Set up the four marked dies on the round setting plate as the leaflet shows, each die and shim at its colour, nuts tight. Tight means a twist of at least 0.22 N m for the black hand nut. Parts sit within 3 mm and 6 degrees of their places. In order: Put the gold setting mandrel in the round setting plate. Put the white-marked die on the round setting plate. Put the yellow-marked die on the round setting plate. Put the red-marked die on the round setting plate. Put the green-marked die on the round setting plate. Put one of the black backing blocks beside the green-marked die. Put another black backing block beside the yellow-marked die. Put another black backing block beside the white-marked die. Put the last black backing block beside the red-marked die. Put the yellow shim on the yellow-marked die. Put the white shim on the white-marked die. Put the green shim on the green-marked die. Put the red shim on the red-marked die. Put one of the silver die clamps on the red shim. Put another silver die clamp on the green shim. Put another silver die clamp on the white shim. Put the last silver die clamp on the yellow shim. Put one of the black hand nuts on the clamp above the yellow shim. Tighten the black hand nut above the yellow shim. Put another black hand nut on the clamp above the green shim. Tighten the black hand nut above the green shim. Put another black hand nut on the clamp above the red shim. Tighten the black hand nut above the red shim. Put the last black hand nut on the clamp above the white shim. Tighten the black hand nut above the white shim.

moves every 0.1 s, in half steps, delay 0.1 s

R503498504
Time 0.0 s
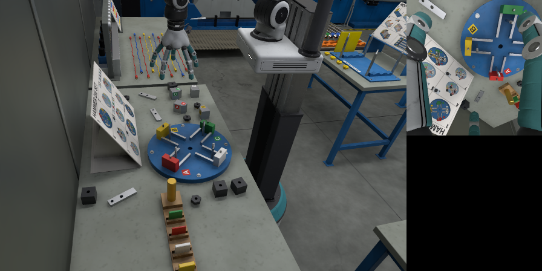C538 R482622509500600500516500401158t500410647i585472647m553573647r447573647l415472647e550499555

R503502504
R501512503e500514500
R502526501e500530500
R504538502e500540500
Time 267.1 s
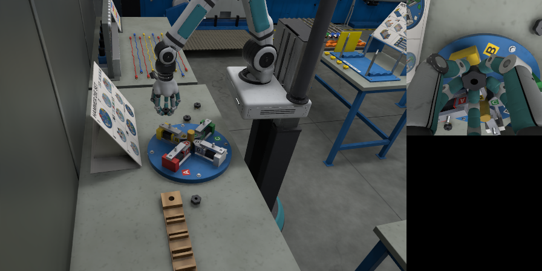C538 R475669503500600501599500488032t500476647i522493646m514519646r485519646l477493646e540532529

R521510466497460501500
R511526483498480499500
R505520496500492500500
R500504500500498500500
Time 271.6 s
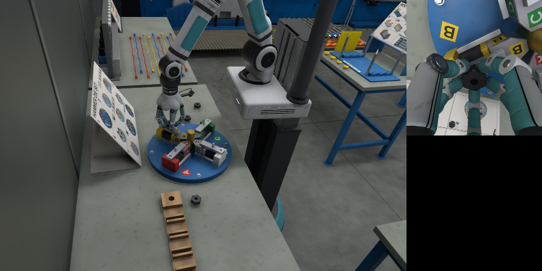C538 R479679496500600500447500415032t500476647i522493646m514519646r486520646l477493646e534535524

R502500501500604500500
R502500501500604500500
R502500501499604502500
R502500501499604502500
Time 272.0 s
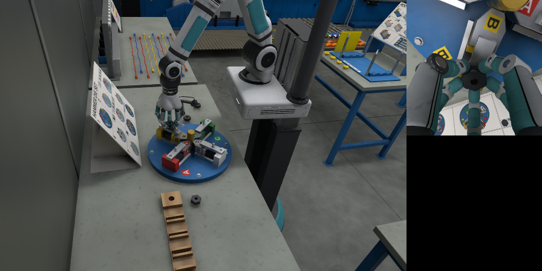C538 R479679496500600500403500477032t500476647i522493646m514519646r486520646l477493646e534535524

R502500501500604500500
R501500503498604499500
R501500503498604499500
R501500503500604500500
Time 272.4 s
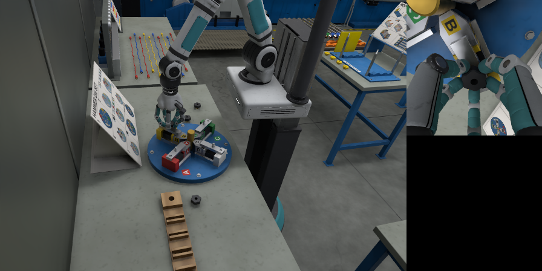C538 R479679496500600500415500552032t500476647i522493646m514519646r486520647l477493646e534535524

R501500503500604500500
R502500501500604500500
R502500501500604500500t500514493i485506491l517504491
R502500501500602500500
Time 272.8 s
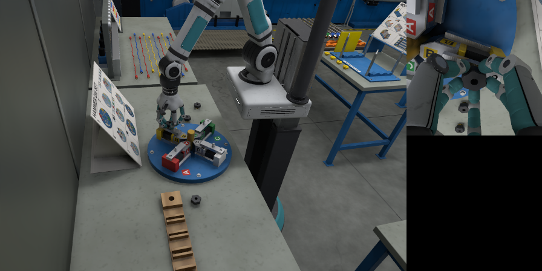C538 R479679496500600500476500597032t500477647i522493646m514519646r486520647l477493646e534535524

R503500504500602500500
R503500504500604500500
R504500502499604502500
R504500502499604502500
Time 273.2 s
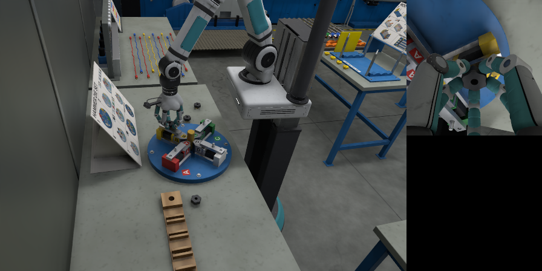C538 R479679496500600500551500586032t500477647i522493646m514520646r486520647l477493646e534535524

R504500502500576500500
R504500502500534500500
hold
hold
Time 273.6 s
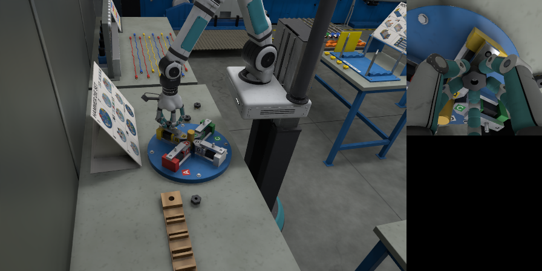C538 R479679496500600500577500563032t500476647i523493646m514520647r486520647l477493646e534535524

R504498502t500510496i489504495m490490494r509489494l512503495
Rt500503499i497501499m497497499r503497499l503501499
Rt500499500i501500500m500501500r500501500l499500500
R504500502500492500500
R502502501500456500500t500500499i500500499m500501499r499501499
R501500503500418500500t500500499i500500499l499500499
R501498503498400499500t500497500i502499500m502502500r498503500l497499500
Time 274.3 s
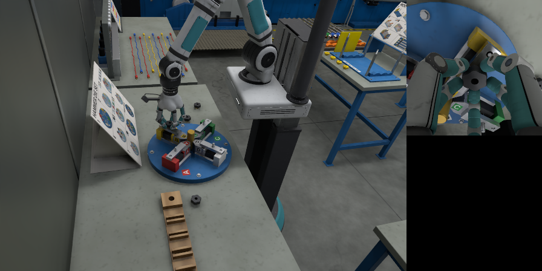C538 R479679496500600500561500579036t500475647i526493646m515522647r485521647l476493646e534535524

R501498503498396499500t500496500i503498500m503503500l496499500
R501498503500396500500i502499500l497499500
R501498503499396502500i501499500m501501500
R502498501499396502500
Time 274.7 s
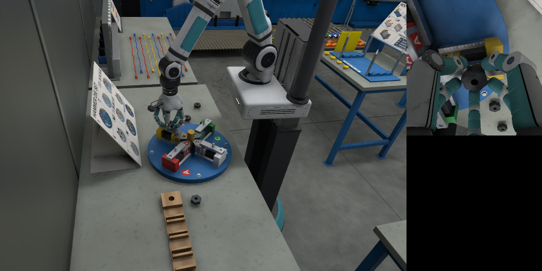C538 R479679496500600500488500599043t500471647i528492646m518524647r483524647l473492646e534535524

R504498502500396500500l500500501
R501498503500396500500
R501498503500398500500
R501498503500398500500
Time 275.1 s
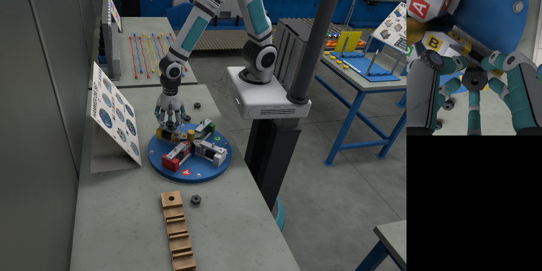C538 R479679496500600500422500562043t500471647i528491646m518524647r483524647l472491647e534535524

R502498501500396500500
R502498501500396500500
R501498503500396500500
R501498503500396500500l500499500
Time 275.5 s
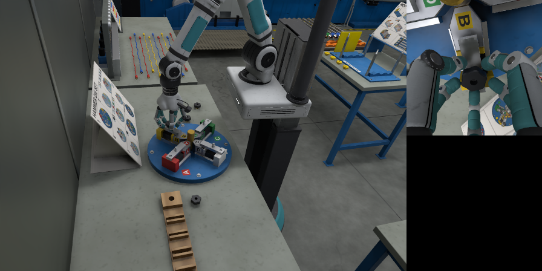C538 R479679496500600500401500489043t500471647i528491646m518524647r483524647l472491647e534535524

R503498504500396500500
R504498502500398500500
R502498501500398500500
R502498501500396500500
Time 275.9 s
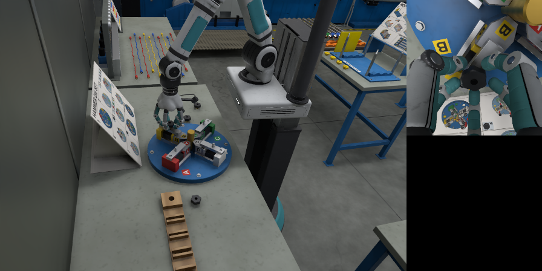C538 R479679496500600500437500422043t500471647i528491646m518524647r483524647l472491647e534535524

R501498503500396500500
R501498503500396500500
R501498503500396500500
R504498502500396500500
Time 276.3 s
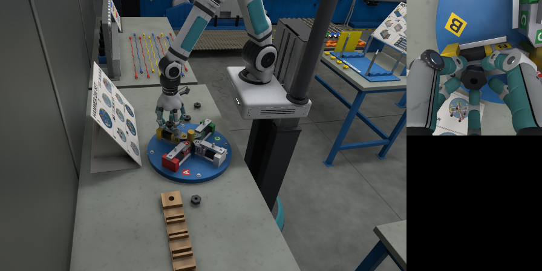C538 R479679496500600500510500401043t500471647i528491646m518524647r483524647l472491647e534535524

R504498502500396500500
R501498503499398502500
R501498503499398502500
R501498503500396500500
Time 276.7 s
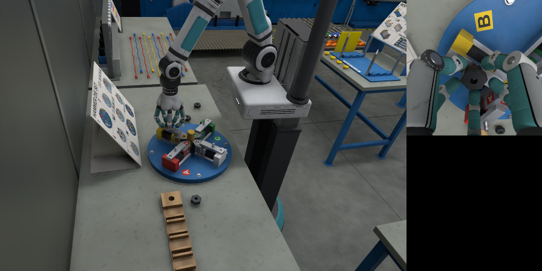C538 R479679496500600500577500436043t500471647i528491646m518524647r483524647l472491647e534535524

R502500501500396500500
R502500501500396500500
R503498504500404500500
R503498504500440500500
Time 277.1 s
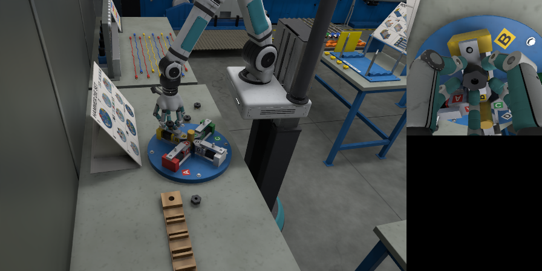C538 R479679496500600500600500509043t500471647i528491646m518524647r483524647l472491647e534535524

hold
R502498501
hold
Rt500502500i499500501m499499500r501498500l502501500
R501498503t500505500i496501501m497496500r503496500l505502500
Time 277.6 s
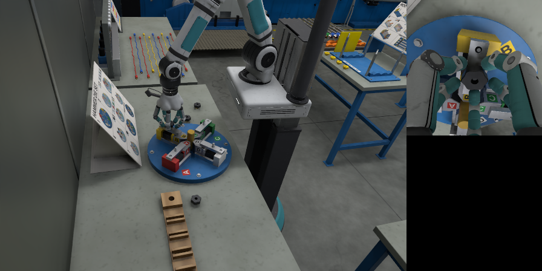C538 R479679496500600500597500526043t500471647i528491646m518524647r483524647l472491647e534535524

Rt500505500i496501500m497496500r503496500l505502500
Rt500505500i494502500m497496500r503495500l505502500
Rt500500499i499500500m497496500r502498500l505502500
Rt500503498i495501498m497496498r503496498l504502498
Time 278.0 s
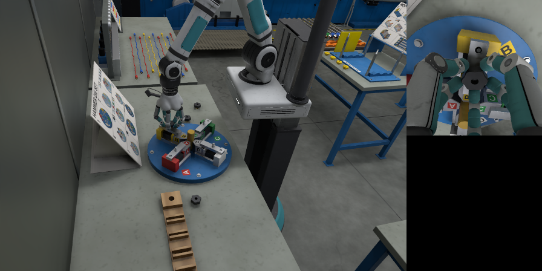C538 R479679496500600500597500526035t500474647i525492648m515521648r485521648l477492648e534535524

Rt500508496i488503494m493491494r507490494l511504494
Rt500513494i482506490m490486490r511485490l517506490
R501498503500506500500t500514494i481506490m489485491r511485490l518506490
R501498503500542500500t500513494
R501496503500582500500m489486491
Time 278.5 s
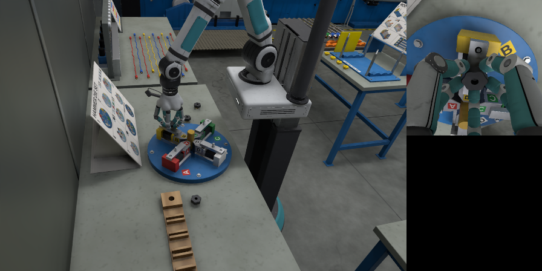C538 R479679496500600500598500520032t500476646i523493646m515519646r486519646l478493646e534535524

R503496504499600502500
R504498502499602502500
R504498502500604500500
R504496502500604500500
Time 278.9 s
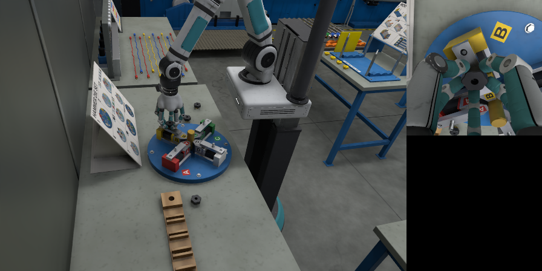C538 R479679496499600500586501449032t500476646i523493646m514519646r486519646l478493646e534535524

R504498502500604500500
R504498502498604499500
R504496502498604499500
R504498502500604500500
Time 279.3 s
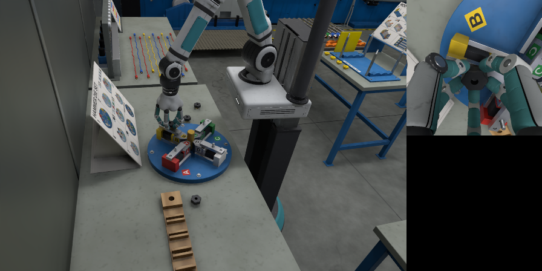C538 R479679496500600500525500403032t500476646i523492646m514519646r486519646l478493646e534535524

R504498502500604500500
R504496502498604499500r512486491l518504490
R504498502498604499500
R502498501500604500500
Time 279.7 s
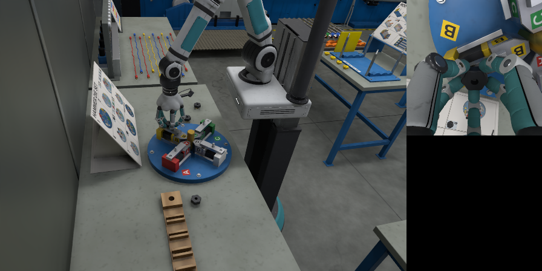C538 R479679496500600500449500414032t500476646i523493646m514519646r486519646l478493646e534535524

R503496499500604500500
R503496499500604500500
R502498501500604500500
R502498501500604500500
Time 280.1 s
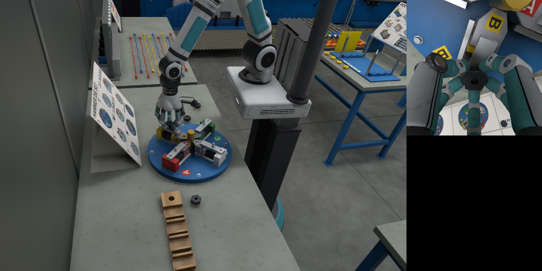C538 R479680496500600500403500475032t500476646i523493646m514520646r486519646l478493646e534536524

R503496499499604502500
R502496501499604502500
R502498501497602501500
R502498501498602499500
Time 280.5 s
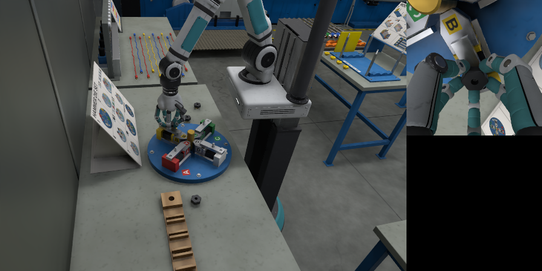C538 R479680496500600500413500550032t500476646i523493646m514520646r486519646l478493646e534535524

R500496500500604500500
R500496500500604500500
R502496501500604500500
R502498501500604500500
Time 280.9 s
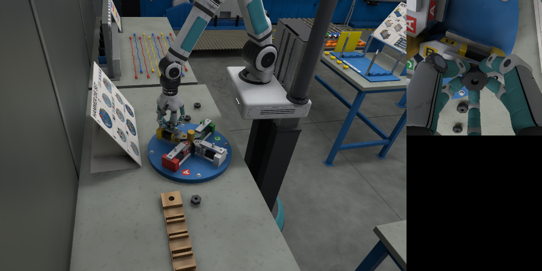C538 R479680496500600500473500596032t500476646i523493646m514520646r486519646l478493646e533536524

R502498501499604502500
R502496501499604502500
R501496503500604500500
R501498503500596500500
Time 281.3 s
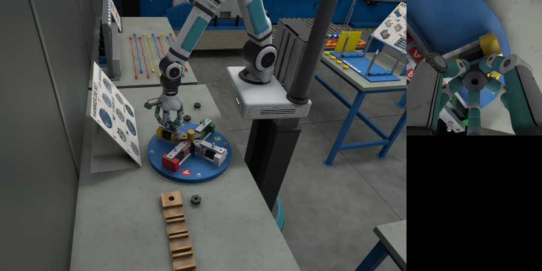C538 R479680496500600500549500587032t500476646i523493646m515520646r486519646l478493646e534536524

R501498503500560500500
R501496503500522500500
hold
hold
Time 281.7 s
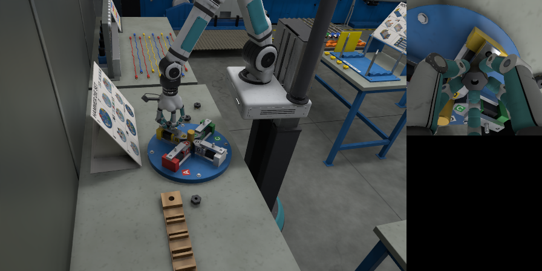C538 R479680496500600500577500563032t500476646i523493646m514520646r486519646l478493646e533536524

Rt500509496i486503493m491489494r509489493l513503493
Rt500503499i495501498m497496498r503496498l505501498
Rt500499500i501500500m501500500r500501500l499500500
R501498503500494500500
R502498501500458500500t500499500m500501500r500501500
R502498501500418500500i501500500m500501500l500500499
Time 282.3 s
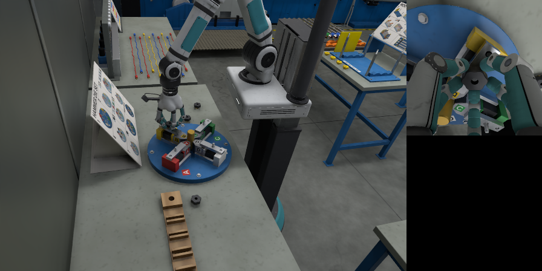C538 R479680496500600500573500568036t500475646i525493647m515521647r485521647l476492647e534536524

R501498503500400500500t500497499i502499499m502502499r499502499l498499499
R503498504500396500500l497499499
R503498504500396500500t500498500i502499500r499502500
R502498501500396500500r499501500l498500500
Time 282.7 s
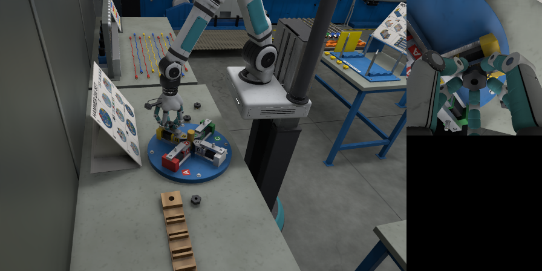C538 R479679496500600500508500600040t500472646i527492646m517523646r484523646l474491646e534535524

R502498501498396499500m500501501l498500501
R501500503498396499500t500499500
R501500503500398500500
R501498503500398500500i500499500
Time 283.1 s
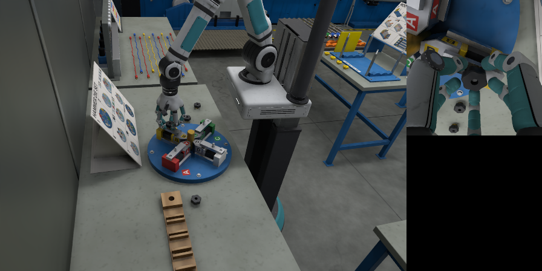C538 R479680496500600500435500576042t500471646i528492646m517524647r483523646l472491647e533536524

R504496502500396500500
R504498502500396500500
R501498503500396500500
R501498503500396500500
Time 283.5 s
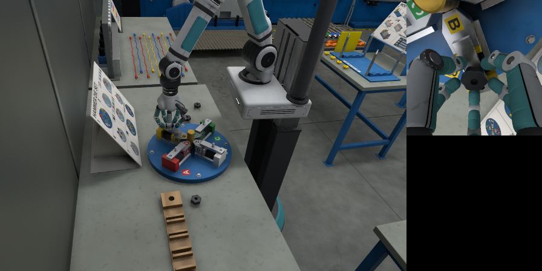C538 R479679496500600500400500509042t500471646i527491646m517524647r483523646l472491647e534536524

R501498503500396500500
R502498501500398500500
R502498501500398500500
R502498501500396500500
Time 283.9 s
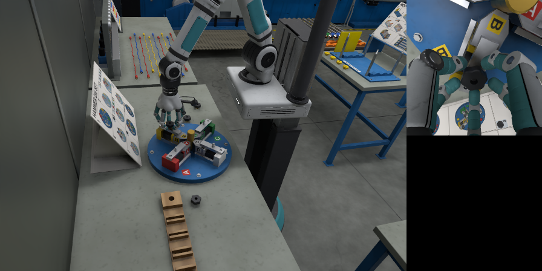C538 R479679496500600500423500436042t500471646i527491646m517524647r483523646l472491647e534535524

R503498504500396500500
R503498504500396500500
R501500503500396500500
R502500501500396500500
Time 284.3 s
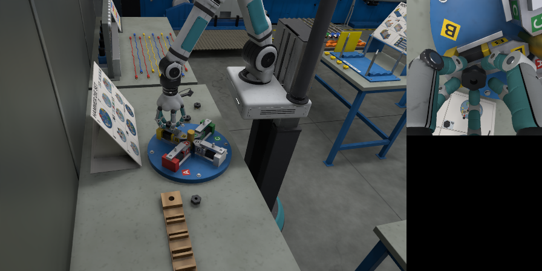C538 R479679496500600500490500400042t500471646i527491646m517524647r483523646l472491647e534535524

R502498501500398500500
R501498503500398500500
R501498503500396500500
R501498503500396500500
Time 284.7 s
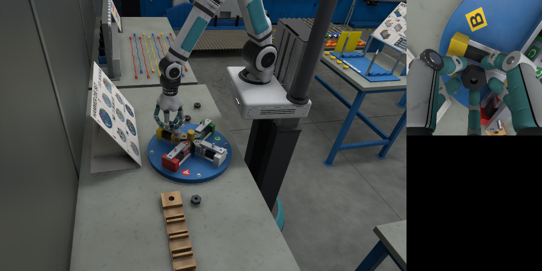C538 R479680496500600500563500422042t500471646i527491646m517524647r483523646l472491647e533536524

R502498501500396500500
R504498502498396499500
R503498504498398499500
R501498503499404502500
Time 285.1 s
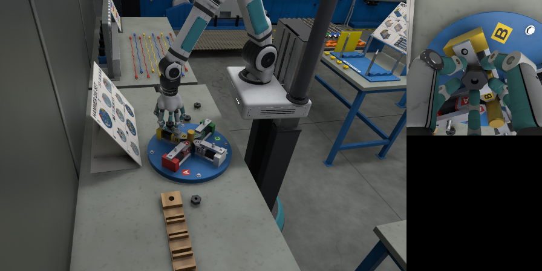C538 R479680496500600500599500489042t500471646i527491646m517524647r483523646l472491647e533536524

R501498503499440502500
R504498502500478500500
hold
R501498503
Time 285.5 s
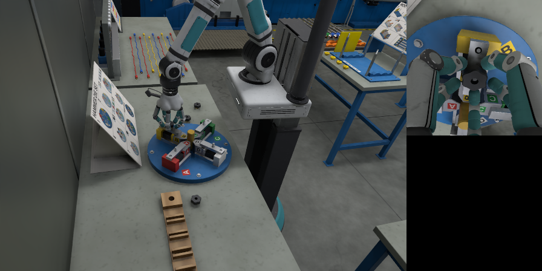C538 R479679496500600500597500526042t500471646i527491646m517524647r483523646l472491647e534535524

Ri499501500m499498500r500499500l502500500
Rt500504500i496502500m497496500r502497500l505501500
Rm497496500
Ri495501500m497496500r503497500l505502500
Rt500504501i500499500m497495500r503496501l505502500
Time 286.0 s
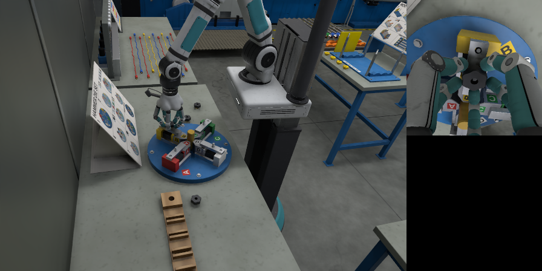C538 R479679496500600500597500526036t500474646i525492647m515521647r485521646l476492647e534535524

Rt500499500i499500499m499499499r500499500l501501499
Rt500504498i492503496m495493496r504494496l508503496
Rt500509495i485505493m491488492r508489493l514505492
R502498501500508500500r507490494
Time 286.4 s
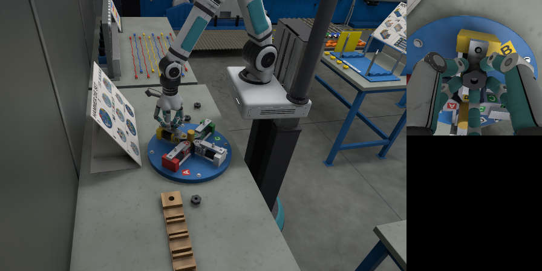C538 R479680496500600500597500526033t500475646i524492646m514520647r486520646l477492647e534536524

R502498501500544500500m492489494l513504494
R502498501500582500500t500507497i487504494
R501498503500600500500t500508496i486504494m491489493r506490494
R501498503500604500500t500509495i485505492m490487492r507488493l515505492
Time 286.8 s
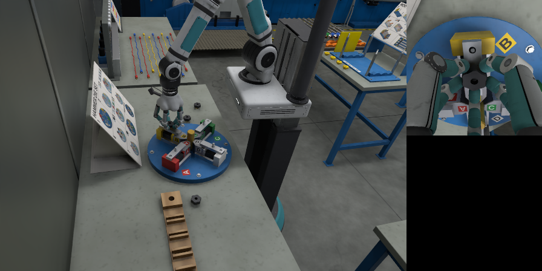C538 R479680496500600500599500485032t500475646i524492646m514519646r486519646l477492646e533536524

R502498501500604500500t500511495i483506492m489486491r509487492l517506491
R502498501500604500500i482506491m489485491r509486492l518506491
R501498503500604500500
R501498503500604500500
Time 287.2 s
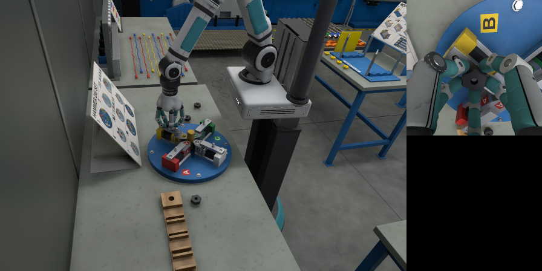C538 R479680496500600500559500419031t500476646i523493646m514519646r486519646l478492646e533536524

R502498501500604500500
R504498502500604500500
R504498502500604500500
R504498502500604500500
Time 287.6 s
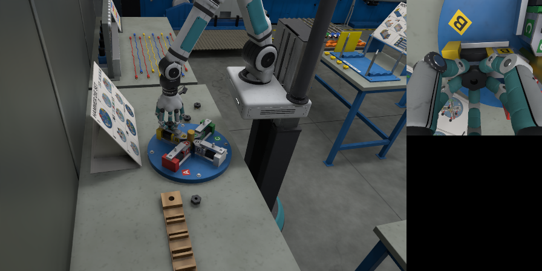C538 R479680496500600500485500401031t500476646i523493646m514519646r486519646l477492646e533536524

R504498502500604500500
R504498502500604500500
R504498502500604500500
R504498502500604500500i483505492l518506490
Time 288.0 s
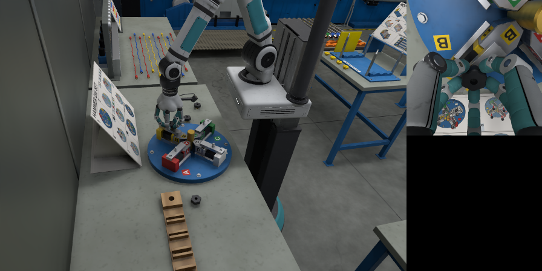C538 R479680496500600500420500440031t500476646i523493646m513519646r486519646l477492647e533536524

R504498502500604500500
R504498502500604500500
R504498502497604501500
R502498501497604501500
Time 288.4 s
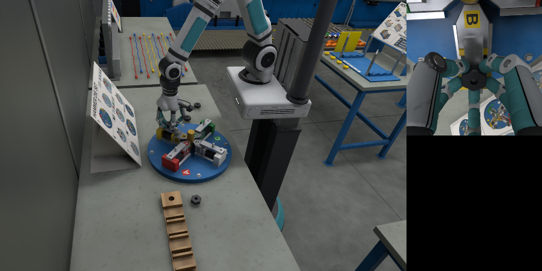C538 R479680496500600500401500514031t500476646i523493646m513519646r486519646l477492646e533536524

R502498501500604500500
R502498501500604500500
R502498501500604500500
R502498501500604500500
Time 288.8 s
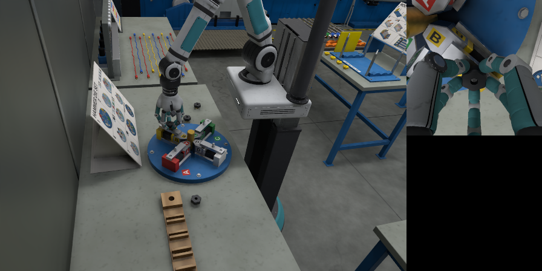C538 R479680496500600500440500580032t500476646i523493646m514519646r486519646l477492646e533536524

R502498501500604500500
R502498501500604500500
R502498501500604500500
R502498501499604502500
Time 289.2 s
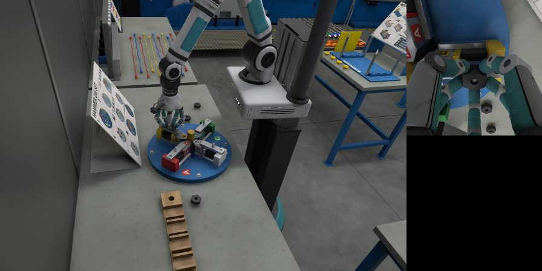C538 R479680496500600500514500599031t500476646i523493646m514519646r486519646l478492646e533536524

R502498501499604502500i483504491r509485491
R502498501500596500500
R502498501500560500500
hold
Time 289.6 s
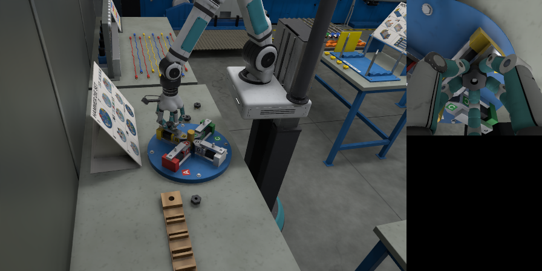C538 R479680496500600500576500565031t500476646i523493646m514519646r486519646l478492646e533536524

hold
R502498501498500499500
hold
hold
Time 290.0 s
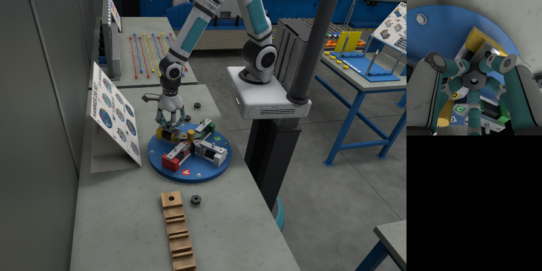C538 R479680496500600500578500563031t500476646i523493646m514519646r486519646l478492646e533536524

R502496501t500508496i486503494m492489493r506489494l513504493
Rt500503499i495501498m497496498r502496498l505502498
Rt500499500i501500500m500501500r500501500l499500500
R502498501500494500500
R502498501500458500500t500499500m500500499r499500500
R501498503500418500500i500499500m500500499r499500500l499500500
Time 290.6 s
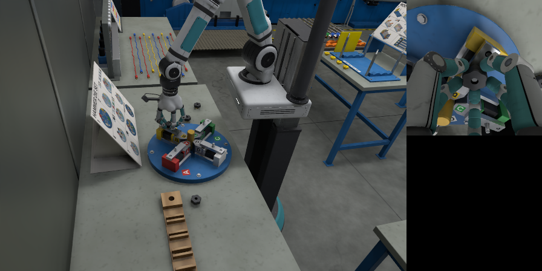C538 R479680496500600500574500567035t500474646i526493647m515521647r486521646l476492647e533536524

R501498503499400502500t500498500i501499500m502501500r498502500l498499500
R501498503499398502500t500498500m502500500
R501498503500398500500
R501498503500396500500t500500499
